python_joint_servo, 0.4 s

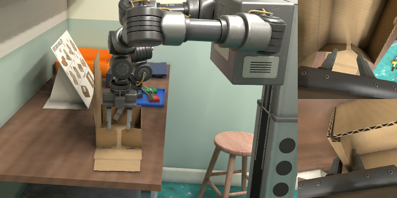R joints 90 7 -120 110 -69 -35 15, 500 -92 36, 44 -3 -90, 3 100 -1, 25. L joints 96 18 -113 103 -67 0 83, 495 134 86, 2 -2 -100, -100 2 -2, 53. Torso joints 743. Base. Camera 522 1539 653, -8 -94 -32, -100 8 4
right.servo_j([1.568, 0.117, -2.091, 1.913, -1.203, -0.605, 0.264])
right.gripper.move(0.025)
left.servo_j([1.679, 0.314, -1.972, 1.797, -1.171, 0.009, 1.445])
left.gripper.move(0.053)
torso.move(0.743)
base.move(0.000, 0.000, 0.000)

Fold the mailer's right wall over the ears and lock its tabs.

right.servo_j([1.562, 0.102, -2.080, 1.881, -1.201, -0.592, 0.254])
right.gripper.move(0.001)
left.servo_j([1.651, 0.307, -1.994, 1.761, -1.167, 0.007, 1.418])
left.gripper.move(0.055)
torso.move(0.742)
base.move(0.000, 0.000, -0.001)
